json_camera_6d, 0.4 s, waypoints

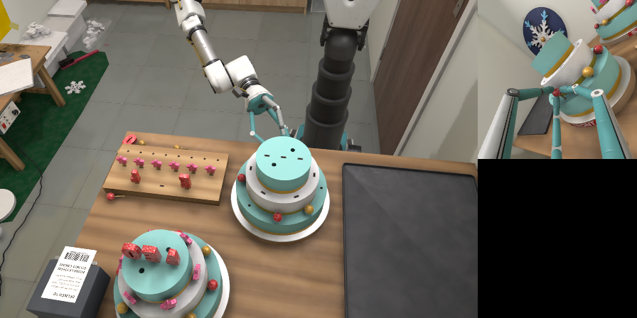R 114 -36 923, 37 78 -51, -18 60 78, 13, tips 0 -14 198, 11 5 198, -12 5 198. Base. Camera 1638, -4 -61 -79
{"arm": {"position": [0.114, -0.036, 0.923], "rotation": [-0.913, 0.193, -0.359, -0.182, 0.596, 0.782], "gripper": 0.013, "thumb": [0.000, -0.014, 0.198], "index": [0.011, 0.005, 0.198], "middle": [-0.012, 0.005, 0.198]}, "base": [0.000, 0.000, 0.000]}

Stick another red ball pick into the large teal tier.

{"arm": {"position": [0.115, -0.035, 0.926], "rotation": [-0.913, 0.193, -0.360, -0.183, 0.595, 0.782], "gripper": 0.001, "thumb": [0.000, -0.007, 0.197], "index": [0.003, -0.001, 0.195], "middle": [-0.003, 0.000, 0.194]}, "base": [0.000, 0.000, 0.000]}
